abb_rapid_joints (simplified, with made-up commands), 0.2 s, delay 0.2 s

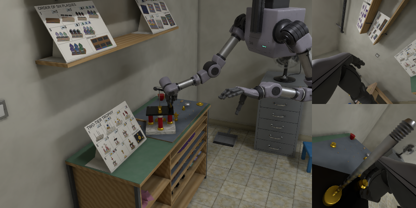R joints 33 1 43 -28 -99 129, 498 -380 181, 0 0 -100, -62 -78 0, 23, tips 7 27 123, 22 64 125, 5 66 125, -12 42 56, -28 40 51. L joints -30 12 136 0 -20 0, 421 286 427, 76 4 -65, -65 20 -73, 96, tips 15 12 123, 26 -105 124, 5 -106 125, -16 -106 122, -40 -102 103. Torso joints 681. Base. Camera 1111 1415 975, -25 -89 -38, -96 29 -4
T_ROB_R: MoveAbsJ [32.8,1.1,43.4,-28.0,-99.4,128.9], v10, fine, tool0;
T_ROB_R: g_MoveTo 23.0;
T_ROB_R: Set_thumb [6.7,27.1,123.3];
T_ROB_R: Set_index [22.0,64.2,125.0];
T_ROB_R: Set_middle [5.0,65.9,125.3];
T_ROB_R: Set_ring [-11.7,42.1,56.0];
T_ROB_R: Set_little [-27.7,40.1,50.7];
T_ROB_L: MoveAbsJ [-30.0,12.0,136.0,0.0,-20.2,0.0], v10, fine, tool0;
T_ROB_L: g_MoveTo 96.0;
T_ROB_L: Set_thumb [15.0,12.0,123.1];
T_ROB_L: Set_index [25.9,-105.4,124.4];
T_ROB_L: Set_middle [5.0,-106.2,125.3];
T_ROB_L: Set_ring [-16.1,-106.4,121.7];
T_ROB_L: Set_little [-39.7,-102.0,103.2];
Set_torso [681.0];
Set_base [0.0,0.0,0.0];

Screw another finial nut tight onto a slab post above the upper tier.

T_ROB_R: MoveAbsJ [27.7,0.4,50.8,-32.4,-95.7,117.9], v150, fine, tool0;
T_ROB_R: g_MoveTo 28.2;
T_ROB_R: Set_thumb [8.3,24.3,123.8];
T_ROB_R: Set_index [22.0,67.1,125.4];
T_ROB_R: Set_middle [5.0,67.2,124.8];
T_ROB_R: Set_ring [-11.7,41.5,58.0];
T_ROB_R: Set_little [-27.7,39.6,52.6];
T_ROB_L: MoveAbsJ [-30.2,12.1,136.1,-0.3,-20.1,0.4], v10, fine, tool0;
